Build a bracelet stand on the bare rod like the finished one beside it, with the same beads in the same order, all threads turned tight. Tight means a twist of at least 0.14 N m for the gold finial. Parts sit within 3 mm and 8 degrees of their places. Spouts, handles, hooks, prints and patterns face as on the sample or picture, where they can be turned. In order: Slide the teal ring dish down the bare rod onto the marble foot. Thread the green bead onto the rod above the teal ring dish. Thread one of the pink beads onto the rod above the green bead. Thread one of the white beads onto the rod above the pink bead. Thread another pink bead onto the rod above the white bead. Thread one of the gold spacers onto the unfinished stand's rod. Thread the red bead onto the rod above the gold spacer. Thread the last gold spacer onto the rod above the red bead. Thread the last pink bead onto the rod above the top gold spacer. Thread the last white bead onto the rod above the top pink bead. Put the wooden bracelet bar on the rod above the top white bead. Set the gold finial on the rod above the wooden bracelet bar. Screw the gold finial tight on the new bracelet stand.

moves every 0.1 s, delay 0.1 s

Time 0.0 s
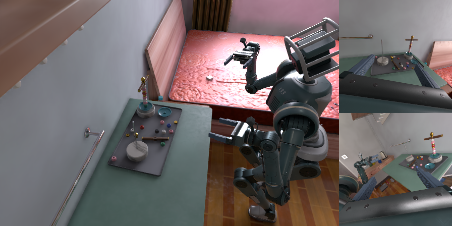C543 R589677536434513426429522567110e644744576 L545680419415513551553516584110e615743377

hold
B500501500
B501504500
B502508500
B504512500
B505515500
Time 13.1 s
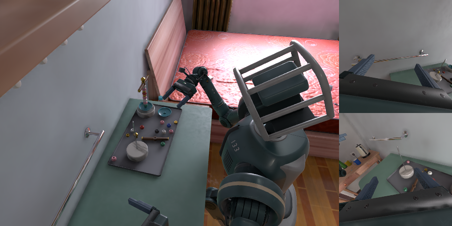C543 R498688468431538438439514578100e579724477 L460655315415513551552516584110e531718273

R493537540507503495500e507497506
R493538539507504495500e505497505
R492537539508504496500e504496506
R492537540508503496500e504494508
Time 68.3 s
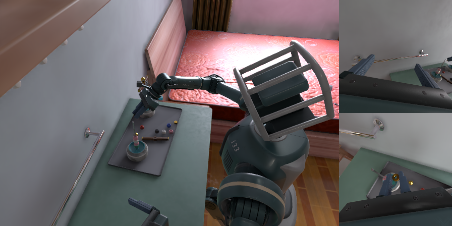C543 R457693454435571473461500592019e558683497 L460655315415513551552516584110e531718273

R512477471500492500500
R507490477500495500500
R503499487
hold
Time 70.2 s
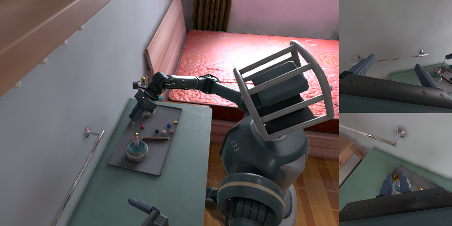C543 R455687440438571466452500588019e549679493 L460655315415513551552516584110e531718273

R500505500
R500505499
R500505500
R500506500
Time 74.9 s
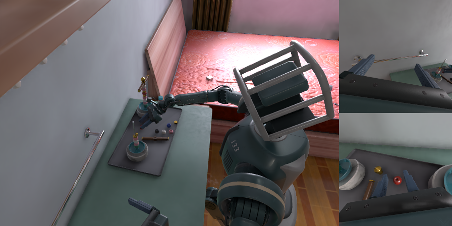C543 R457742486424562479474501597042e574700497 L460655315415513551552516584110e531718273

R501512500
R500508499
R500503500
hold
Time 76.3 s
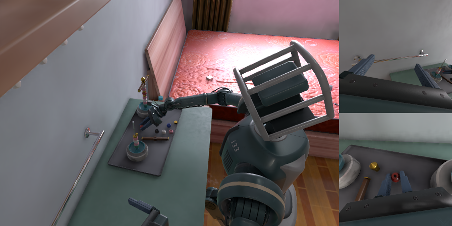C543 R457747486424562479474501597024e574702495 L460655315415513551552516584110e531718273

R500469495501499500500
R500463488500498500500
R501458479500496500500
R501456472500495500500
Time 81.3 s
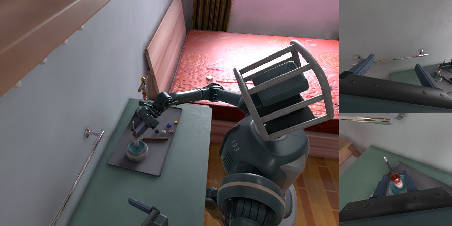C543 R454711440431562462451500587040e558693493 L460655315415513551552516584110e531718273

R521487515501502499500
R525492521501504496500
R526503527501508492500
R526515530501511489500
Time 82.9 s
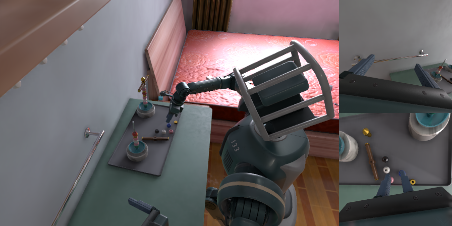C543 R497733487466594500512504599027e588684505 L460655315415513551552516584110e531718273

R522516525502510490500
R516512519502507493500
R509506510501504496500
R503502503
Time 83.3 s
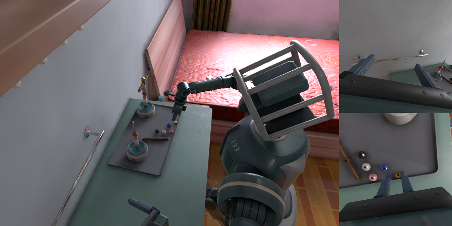C543 R506739496479598505526500597027e591683506 L460655315415513551552516584110e531718273

hold
R499500500
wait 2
R501507500e501497501
R503513499e501500500
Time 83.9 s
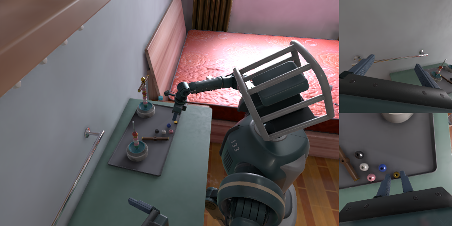C543 R506739496480598506526500596027e591683506 L460655315415513551552516584110e531718273

R503516500e502501500
R502515500e501504499
R501514500
R501512499
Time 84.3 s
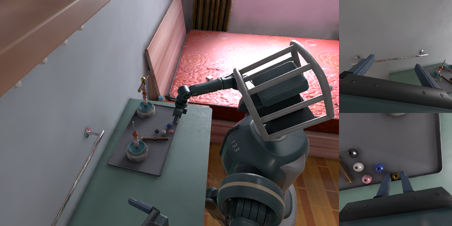C543 R507746496480598506526500596027e592683506 L460655315415513551552516584110e531718273

R500507500
hold
hold
R500500499500500500473
hold
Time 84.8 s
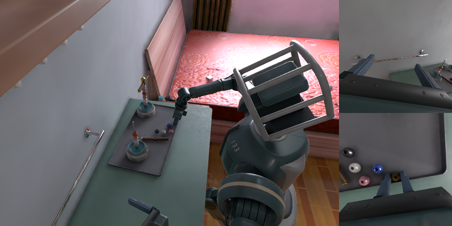C543 R507748496480598506526500596027e592684506 L460655315415513551552516584110e531718273

R500501500
hold
hold
hold
R500491500
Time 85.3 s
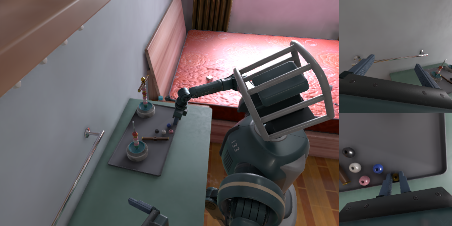C543 R507748496480598506526500596019e592684506 L460655315415513551552516584110e531718273

R500480499
R494470494500497500500
R488466487500494500500
R480465478500490500500
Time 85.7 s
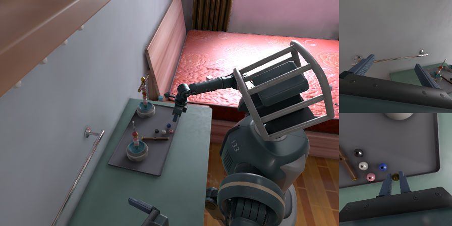C543 R505739495479598505524500597019e591683506 L460655315415513551552516584110e531718273

R475465471500488500500
R472466468500487500500
R472466468500486500500
R472466468500486500500
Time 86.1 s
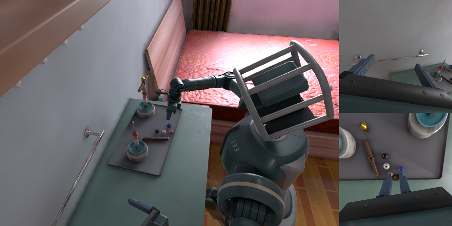C543 R495725483479598502507500600019e579683505 L460655315415513551552516584110e531718273

R472466468500487500500
R472466468500487500500
R472467468500486500500
R472467468500486500500
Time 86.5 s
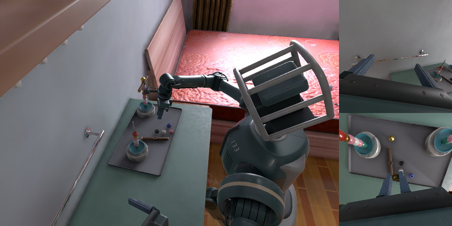C543 R483710469480598497487500599019e562680500 L460655315415513551552516584110e531718273

R472467467500486500500
R472466467500487500500
R472466468500487500500
R472467468499486501500e468469475
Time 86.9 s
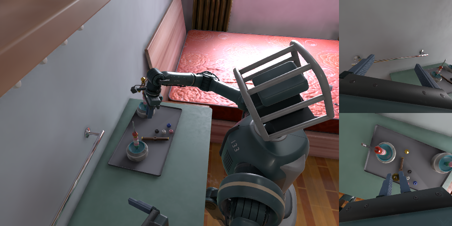C543 R471696456481598494468500595019e545674491 L460655315415513550552516584110e531718273

R474469469499487501500e473467476
R479480475500491501500e480480478
R484493482500495500500e484492481
R491501491500498500500
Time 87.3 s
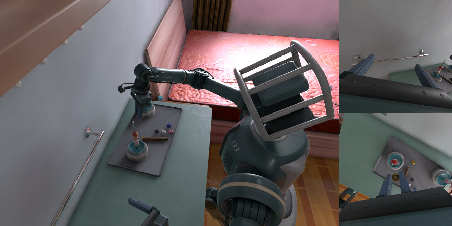C543 R461686444482598490453500588019e534663481 L460655315415513550552516584110e531718273

hold
hold
R500500500
R499500499
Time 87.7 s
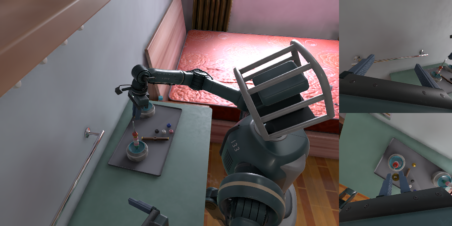C543 R459686443482598490452500588019e532662479 L460655315415513551552516584110e531718273

R496501497
R492501496
R490502494
R490501494
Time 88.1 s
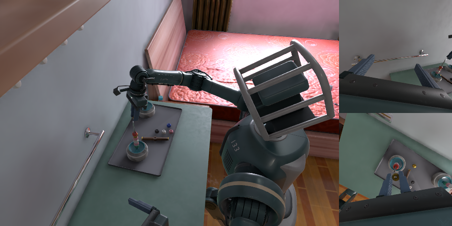C543 R457686442482598490452500588019e531662477 L460655315415513551552516584110e531718273

R494501496
hold
hold
hold
hold
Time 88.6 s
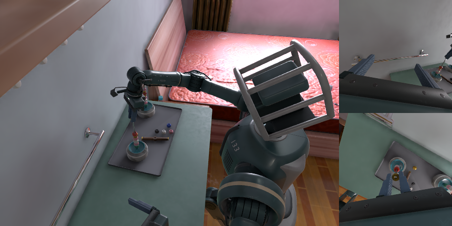C543 R455687440482598490452500588019e529662475 L460655315415513551552516584110e531718273

R500501500
R500503501
R500504501
R500505500
R500505500
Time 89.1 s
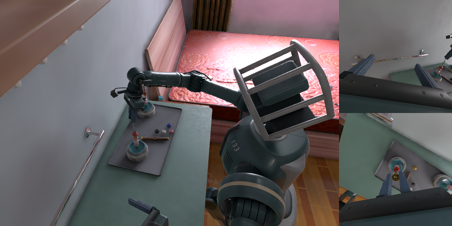C543 R455688441482598490452500588019e529662475 L460655315415513551552516584110e531718273

R500506500
R500505500
R500506500
R500505500
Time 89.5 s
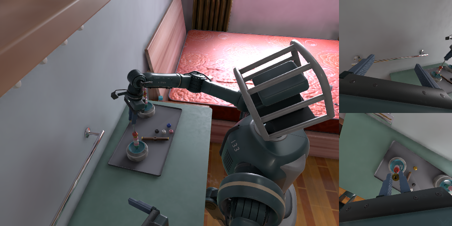C543 R455690440482598490452500588019e529663475 L460655315415513551552516584110e531718273

R500504500
hold
hold
hold
R500510500500499500500
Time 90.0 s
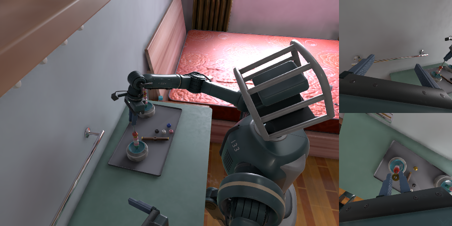C543 R455692440482598490452500588019e529664475 L460655315415513551552516584110e531718273

R500520500
R500530500
R500532500499500500500
R500526500
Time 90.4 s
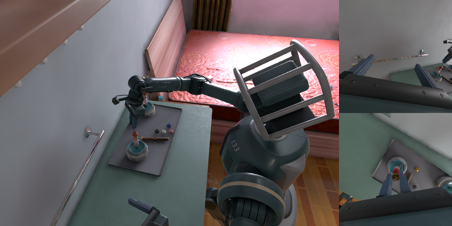C543 R455699440482598490451500587019e530668476 L460655315415513551552516584110e531718273

R500516500500500500516
R500507500
R500502500500500500500
hold
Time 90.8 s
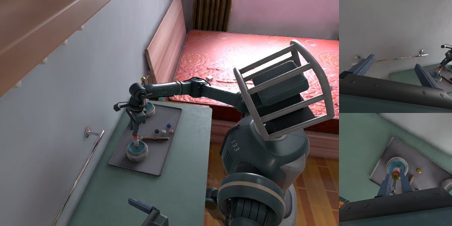C543 R455707440482598490451500587029e531672477 L460655315415513551552516584110e531718273

hold
hold
R507494504
R514489508
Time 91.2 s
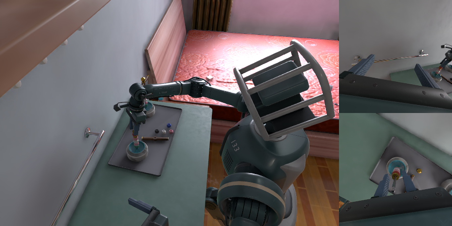C543 R455707441482598490451500587035e531672477 L460655315415513551552516584110e531718273

R521488514500502502500
R526494518499505504500
R529509523499509506500
R529524526498513508500
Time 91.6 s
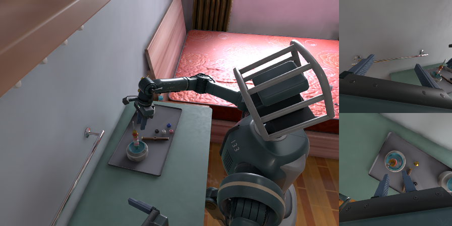C543 R465703447477597490456499590035e538672485 L460655315415513551552516584110e531718273

R529531527497514509500
R529531527497514509500
R530531526498514509500
R530531526498515510500
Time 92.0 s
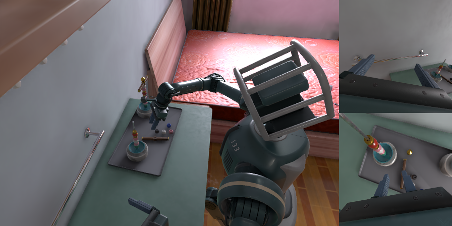C543 R477716458463593493475497597035e558680498 L460655315415513551552516584110e531718273

R529531527498515510500
R529530527498514509500
R529530527498514509500
R528529525497513509500
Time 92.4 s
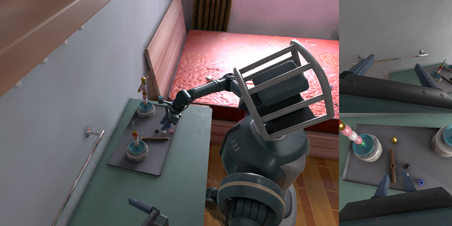C543 R489729469450586500496498600035e580684504 L460655315415513551552516584110e531718273

R522523520498511507500
R515516514499508505500
R507508507
R503503503
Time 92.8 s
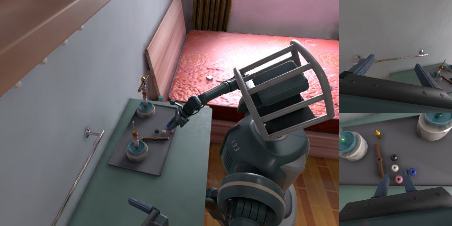C543 R498738476442581506510500599035e596683506 L460655315415513551552516584110e531718273

R500500500500500500500
R500500500
R500501500
R500508501
R500515501
R500517501
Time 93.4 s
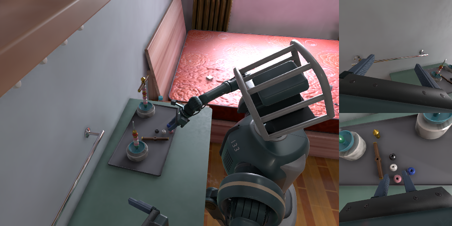C543 R498739477442581506510500599035e597683506 L460655315415513551552516584110e531718273

R500515500
R500514500
R500512500
R501508500
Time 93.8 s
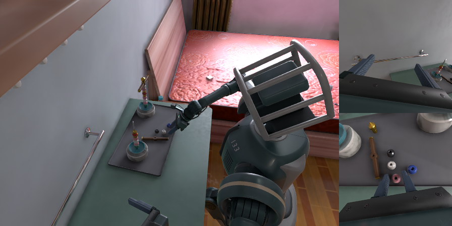C543 R498746477442581506510500599035e597685505 L460655315415513551552516584110e531718273

hold
R500500500
R499499500500500500465
hold
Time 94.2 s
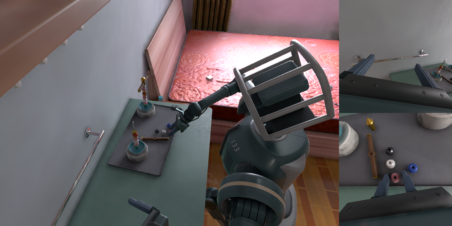C543 R498748477442581506510500599035e597686505 L460655315415513551552516584110e531718273

hold
R500500500
hold
hold
R500491500
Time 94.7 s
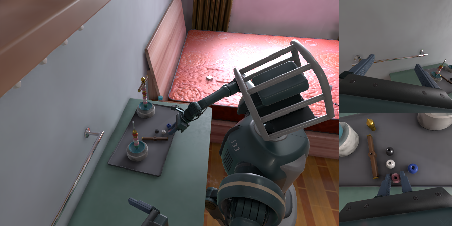C543 R498748477442581506510500599024e597686505 L460655315415513551552516584110e531718273

R500481500
R496471497500498500500
R491467492500496500500
R483463485500492500500
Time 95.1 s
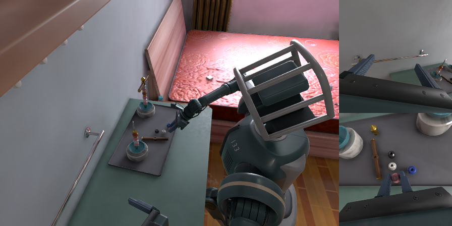C543 R498741477441581505509500600024e597684505 L460655315415513551552516584110e531718273

R477462479500489500500
R473462477500487500500e468498499
R473462477500487500500e466496498
R474461477500488500500
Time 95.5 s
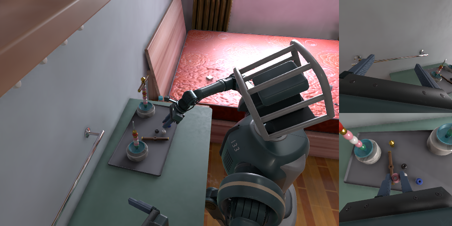C543 R489725469441581497495500600024e588683506 L460655315415513551552516584110e531718273

R474461476500488501500
R473461477500487501500
R473462477500487500500
R474461477500488500500
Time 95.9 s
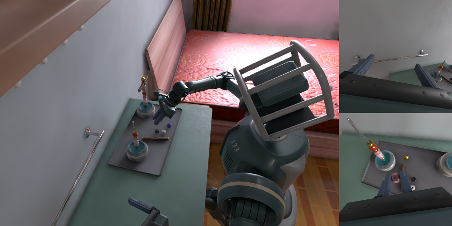C543 R478709459443581486477500597024e573681503 L460655315415513551552516584110e531718273

R474462476500488500500
R474462477500488501500
R474465478500488501500
R475475480500491501500
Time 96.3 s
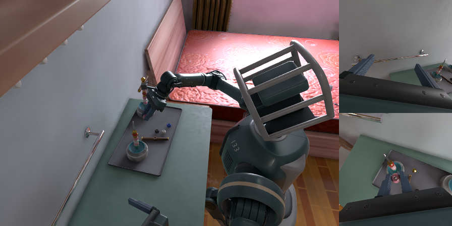C543 R466692449446581476460500592024e556676498 L460655315415513550552516584110e531718273

R477487481500495500500
R480497484500498500500
R483502488
R490503494
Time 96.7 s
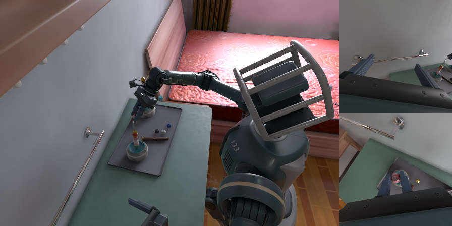C543 R457685442449581471452500588024e545672491 L460655315415513551552516584110e531718273

hold
hold
R500500500
hold
R500502500
